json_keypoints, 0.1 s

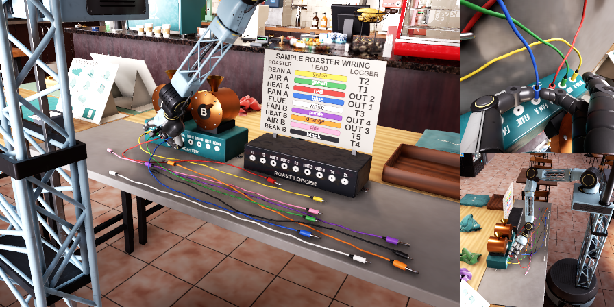R 605 307 53, 36 54 -76, -8 83 55, 6, tips 0 -16 158, 30 95 176, 0 13 161, -30 95 176. Base. Camera -430 -819 586, 73 57 -36, 62 -78 3
{"arm": {"points": [561.7, 241.6, 143.6, 606.1, 295.8, 45.3, 604.0, 317.6, 59.8], "thumb": [0.0, -16.5, 158.3], "index": [30.3, 94.5, 176.4], "middle": [0.0, 13.1, 160.9], "ring": [-30.3, 94.6, 176.1]}, "base": [0.0, 0.0, 0.000]}

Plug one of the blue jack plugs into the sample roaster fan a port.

{"arm": {"points": [569.7, 241.8, 144.0, 614.0, 298.6, 47.5, 612.3, 315.1, 58.6], "thumb": [0.0, -5.5, 151.8], "index": [30.3, 93.5, 176.4], "middle": [0.0, -4.4, 150.9], "ring": [-30.3, 94.1, 175.9]}}
